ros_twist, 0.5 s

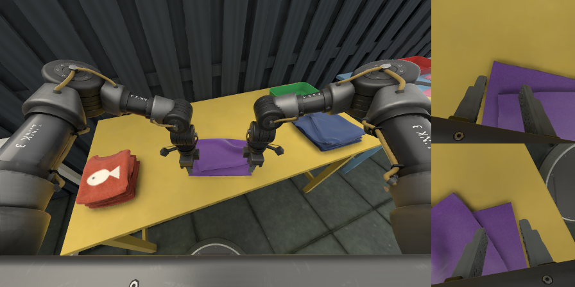R 468 -154 868, 0 0 -100, -100 2 0, 42. L 468 109 858, 0 0 -100, 100 -2 0, 42. Base. Camera 128 -1 1419, 65 0 -76, 0 -100 0

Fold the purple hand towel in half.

right_twist: {linear: {x: 0.000, y: -0.002, z: -0.034}, angular: {x: 0.00, y: 0.00, z: 0.00}}
right_gripper: {position: 0.042}
left_twist: {linear: {x: 0.003, y: -0.005, z: -0.022}, angular: {x: 0.00, y: 0.00, z: 0.00}}
left_gripper: {position: 0.042}
cmd_vel: {linear: {x: 0.000, y: 0.000}, angular: {z: 0.000}}
